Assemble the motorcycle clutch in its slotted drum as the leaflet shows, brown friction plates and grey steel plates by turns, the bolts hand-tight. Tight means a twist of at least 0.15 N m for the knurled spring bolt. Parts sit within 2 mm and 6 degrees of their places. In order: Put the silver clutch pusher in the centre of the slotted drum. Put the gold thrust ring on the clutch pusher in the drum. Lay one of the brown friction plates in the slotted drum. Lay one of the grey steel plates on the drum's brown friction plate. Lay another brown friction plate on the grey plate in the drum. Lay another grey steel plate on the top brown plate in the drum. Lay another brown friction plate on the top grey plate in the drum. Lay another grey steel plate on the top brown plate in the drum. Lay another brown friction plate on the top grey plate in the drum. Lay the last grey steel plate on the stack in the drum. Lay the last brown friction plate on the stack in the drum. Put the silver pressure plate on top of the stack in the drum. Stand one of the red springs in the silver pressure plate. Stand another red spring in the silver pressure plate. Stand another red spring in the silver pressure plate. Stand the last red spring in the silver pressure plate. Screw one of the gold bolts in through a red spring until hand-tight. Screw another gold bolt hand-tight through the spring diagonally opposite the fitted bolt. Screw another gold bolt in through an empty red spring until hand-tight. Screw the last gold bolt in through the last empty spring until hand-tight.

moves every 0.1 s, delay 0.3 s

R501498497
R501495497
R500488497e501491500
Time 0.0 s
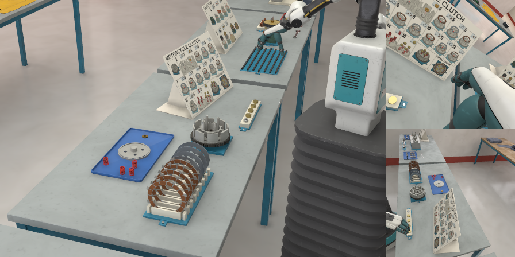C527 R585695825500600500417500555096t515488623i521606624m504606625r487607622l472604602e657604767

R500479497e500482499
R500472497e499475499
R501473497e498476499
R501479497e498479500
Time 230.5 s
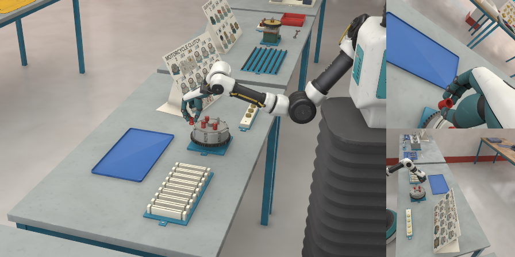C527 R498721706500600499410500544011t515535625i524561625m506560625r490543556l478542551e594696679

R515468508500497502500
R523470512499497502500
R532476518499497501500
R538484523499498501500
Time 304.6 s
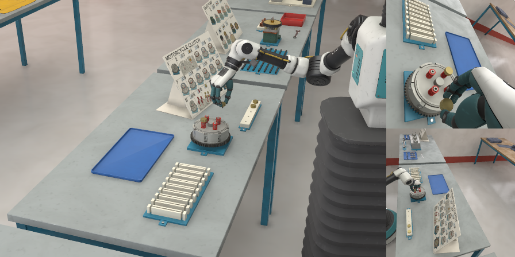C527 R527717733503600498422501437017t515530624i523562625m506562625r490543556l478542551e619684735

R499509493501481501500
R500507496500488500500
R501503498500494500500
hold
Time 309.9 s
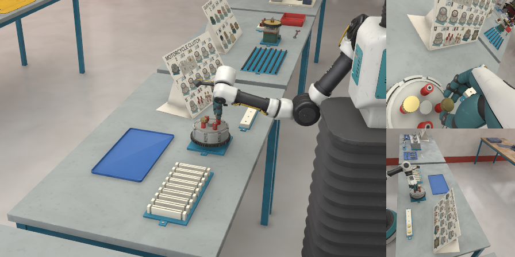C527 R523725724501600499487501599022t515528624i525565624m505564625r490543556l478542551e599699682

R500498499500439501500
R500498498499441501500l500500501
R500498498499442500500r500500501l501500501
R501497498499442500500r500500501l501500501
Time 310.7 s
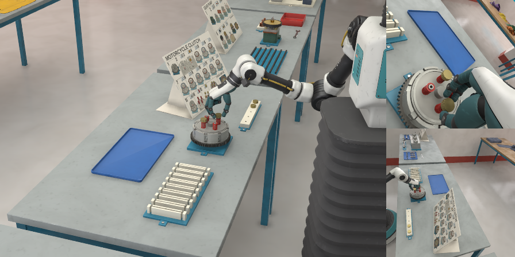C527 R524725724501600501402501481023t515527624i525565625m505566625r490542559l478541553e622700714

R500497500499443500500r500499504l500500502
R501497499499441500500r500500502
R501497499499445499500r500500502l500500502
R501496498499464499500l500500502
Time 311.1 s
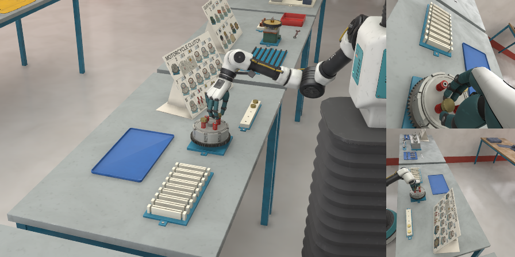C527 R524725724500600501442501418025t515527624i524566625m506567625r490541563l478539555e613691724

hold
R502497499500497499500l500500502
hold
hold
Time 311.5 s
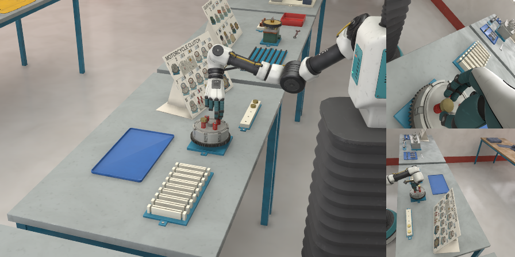C527 R523725724500600500499500400025t515526624i524566625m506567625r490540566l478539558e594683718

R501498498500500500500
Rl501500500
Rt500504500i500497500m500495500
R501498499500501500500t500499500
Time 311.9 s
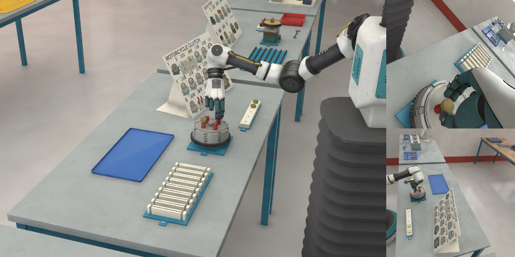C527 R524725724500600500500500400025t515526624i524566625m506567625r490540566l478539559e593682718

R500498499500503500500m500495500
R500498498500505500500t500499500i500497501m500495500
R501498498500508500500i500497501m500495500
R501498499500517500500i500496500m500499500
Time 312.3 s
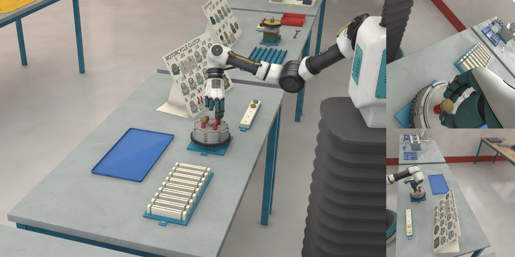C527 R524725724500600500499500400022t515526624i524564625m506563625r490540566l479539559e593682718

R501498500501528500500i500494499
R501499500501542500500i500494500
R501499499500553501500t500507499i499497499m500495498
R501498499500558501500t501515497i498494498m500491497r500500498l500500498
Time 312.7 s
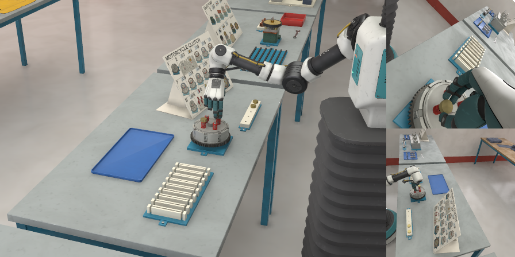C527 R523725723500600500482500402021t515525624i524561626m506561626r490540566l479539559e596684719

R500498499500559501500t502522494i497490496m499487495r500500497
R499498499500558501500i498490496m499486494l501500497
R499498499500558501500r500500497
R500498499501558501500r500500497l501500498
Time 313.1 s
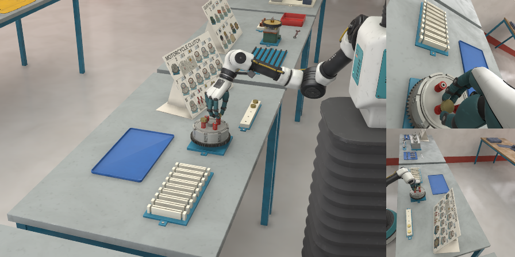C527 R523725724501600500423501436017t514528624i524559626m507562626r490540565l479539558e614691724

R500498499501558500500l500500498
R501498499501559500500r500500497l500500498
R501498499501560500500
R501498499501561499500r500501497l500501498
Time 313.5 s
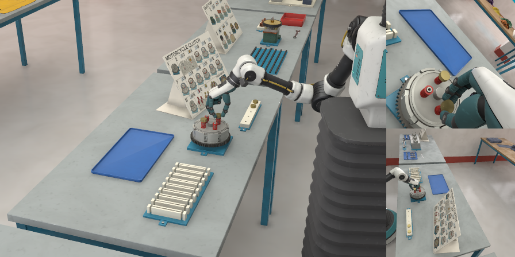C527 R523725724500600500400500509016t515529624i524558625m506561626r490540561l479540556e622700713

R501498499501560499500
R502498499501561499500
R502498498500560499500r499501498l500501498
R502498498500561499500
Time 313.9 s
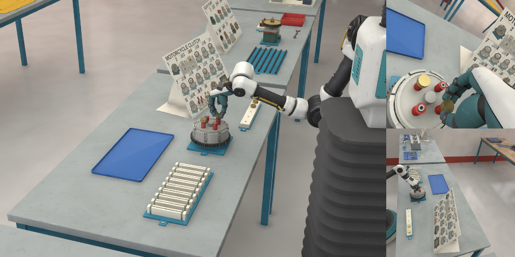C527 R523725724500600499437500578016t515529624i524559625m506561626r491541558l479540553e614705690

R502498498500560499500
R502498497501543499500r500502499
hold
R502498497500505499500t502517494i498492497m499487494
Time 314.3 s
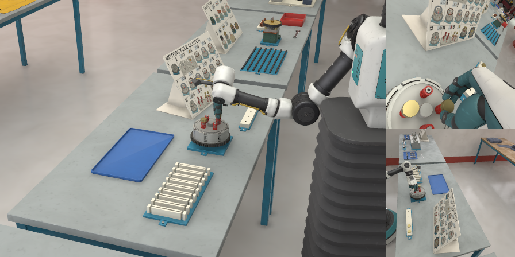C527 R523725725499600500514500599016t515529624i524559625m506561626r490542556l478541551e598698682

Rt502518494
Rt502519494i498491497m499486494
Rt501511497i499494498m500492497
R501498497499498500500t500502500i500499500m500499500
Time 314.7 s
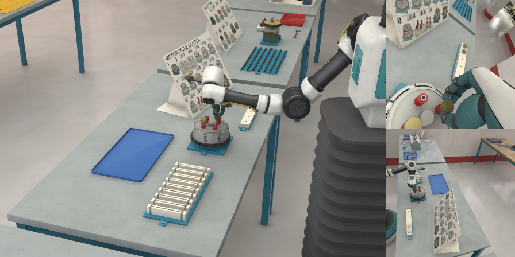C527 R523725725500600501541499591016t515529624i524559625m506561626r490543556l478541551e590693682

R501498497499493500500t500498500i500502500m500502500
R501498497499485500500t500496500i500503500m500504500
R501499497499473499500t499496500i500503500
R501499498500457499500
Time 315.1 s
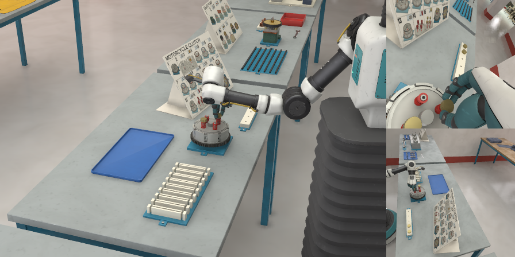C527 R523725724499600501540500592018t516528624i524560626m506562627r490543556l478541551e590693682

R501498499500445500500t500501500i500501499
R501498499500439500500
R500498499500438501500
R500498499500438501500i500502500m500503499r500499501l500500501
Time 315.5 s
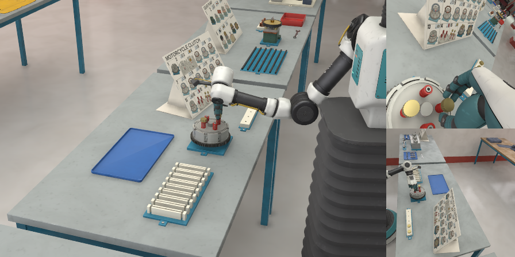C527 R523725724500600500497500600026t515524624i524564626m506566626r490543556l478541551e597698681

R500498499500439501500i499503500m500502499r500498504l500500503
R501498498500441501500l500499503
R501498498500443501500r500498507l501498506
R501498498499443500500r500500504
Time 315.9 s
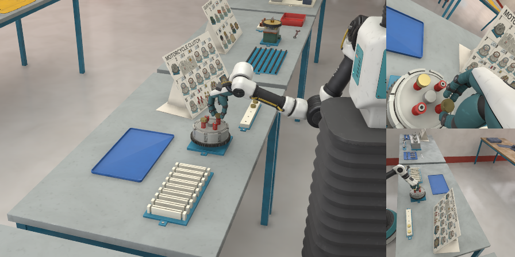C527 R523725724501600500424500565025t515526624i524565625m506567626r490543556l478541551e613705690

R501498498499443500500m500499500r500500504l500500503
R500498499499442500500r500500502l500500502
R500498500499442500500r500500502
R501497500499441500500r500500502
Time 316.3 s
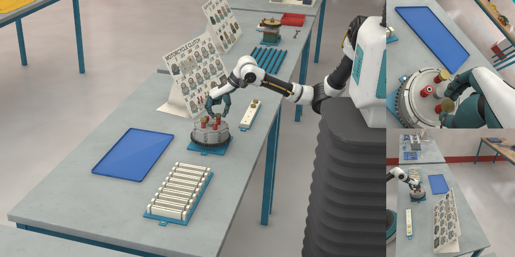C527 R523725723500600501400500493026t515526624i523567625m506568625r490541563l479539557e622701711

R501497500499441499500r500500502l500500501
R500497500499441499500
R500497499499441499500
R501496498498455499500
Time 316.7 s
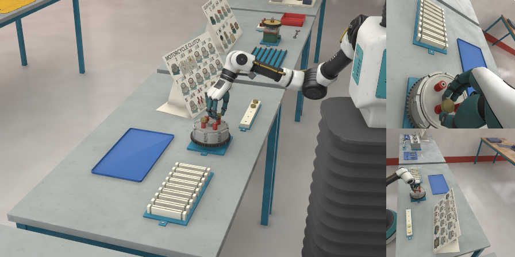C527 R524725724500600502435501424026t516526624i523567625m506567625r490541565l478539559e615692724

R502496498499476499500
Rt499501500
R503497499500499500500
R502498499
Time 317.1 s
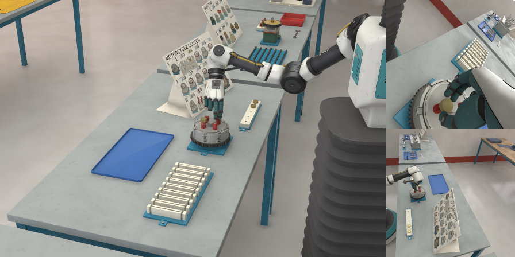C527 R523725724500600500497500400026t516526624i523567625m506567625r490541566l478539559e594683719

hold
Rt501500500i500496500m500495500
R500498499500501500500
R501498499500502500500m500495500
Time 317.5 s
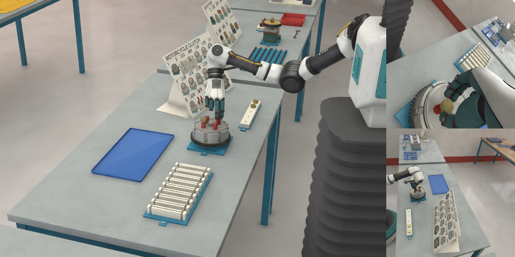C527 R524725724499600500500500400026t515526624i523567625m506567625r490541566l478539559e593682718

R501498499500505500500i500496500m500495500
R502498499500509500500i500496500m500495500
R501498499500517500500m500499499
R501498500501527500500t500501500i500501500m500498499
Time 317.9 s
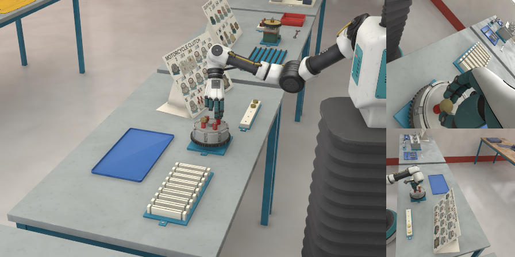C527 R523725724500600500498500400022t515526624i523563625m506562626r490541566l478539559e593682718

R501499500501542500500t500510498i499498499m500494497r500500498l501500499
R501499499500553500500t501518495i499493497m500490496r500500497l501500497
R501498499500558501500t502522494i499490497m499488495
R501498498500558501500t503520494r500500497
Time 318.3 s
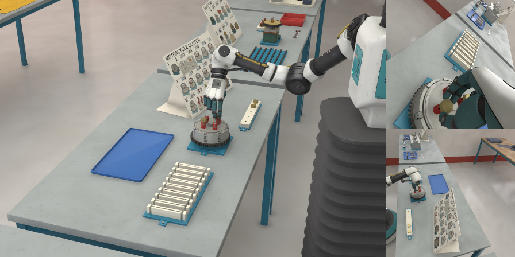C527 R523725724500600501470501404021t515526624i524562625m506561626r490541566l478539559e599685721

R501498498500558501500i498490497m499487495r500500497l500500498
R500498498500558501500l501500498
R500498498500558501500r500500497l501501498
R500498498500558500500r500500497l500501498
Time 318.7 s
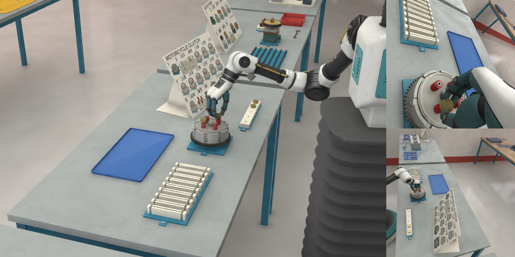C527 R523725724501600500412501452016t514529624i524561625m505560626r490541563l479540557e617693723

R500498498501559500500
R500499498501560500500m500488494r500501497l500500498
R500499498501561500500
R500498498501562499500l500501498
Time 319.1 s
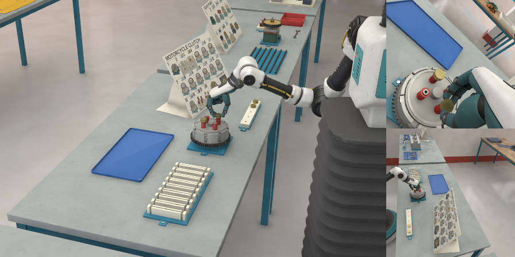C527 R523725724500600499404500527016t515529624i523560625m505560626r490541559l479540554e621702708

R500498498501561499500
R500498498501561499500r499501499
R500498498500561500500
R500498498500559500500
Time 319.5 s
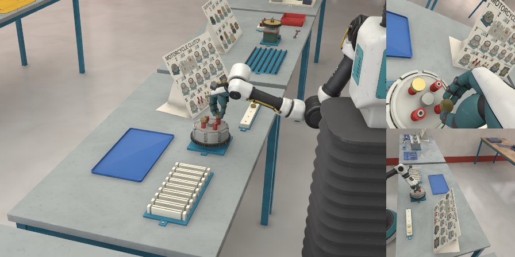C527 R523725724500600499454500589016t515529624i523561625m506560626r491541557l479541552e611704687

R500498498501542500500
R500498498501521499500
hold
hold
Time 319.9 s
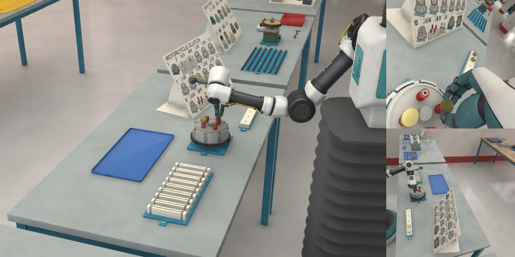C527 R524725724499600500531501595016t515528624i523560625m506560626r490542556l478542551e594696682

R500498498500498500500t503517495i499492497m500490495r500501499
R500498498500495500500t501507498i499497499m500496498
R500498498500488500500t500499500i500501500m500501500r500499500
R499498498500478500500t499497500i500503500m500503500r500499500
